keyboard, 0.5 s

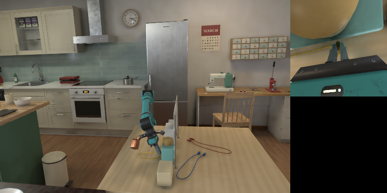R 67 727 1423, 35 93 -7, -17 -1 -98, 11. Base. Camera 776, -1 22 97, 100 4 0

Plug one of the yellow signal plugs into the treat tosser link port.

> d4 s1 x11
